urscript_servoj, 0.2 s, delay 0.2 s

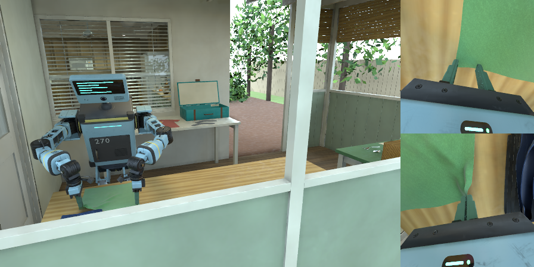R joints 106 21 -90 63 90 -82 -49, 610 -142 845, -6 9 -99, 100 2 -6, 2. L joints 110 21 -100 64 93 -74 -46, 616 141 828, 0 -6 -100, -100 -2 0, 41. Torso joints 414. Base. Camera 1955 144 1547, -93 25 -26, 27 96 -2
servoj([1.8545, 0.3678, -1.5728, 1.1046, 1.5630, -1.4306, -0.8560]) # right
rq_move(251) # right
servoj([1.9150, 0.3580, -1.7467, 1.1191, 1.6220, -1.2914, -0.7964]) # left
rq_move(160) # left
set_torso([0.414])
set_base([0.000, 0.000, 0.0000])

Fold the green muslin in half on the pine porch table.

rq_move(255) # right
servoj([1.8897, 0.3501, -1.7479, 1.1005, 1.6081, -1.2716, -0.8036]) # left
set_base([0.000, 0.000, 0.0001])
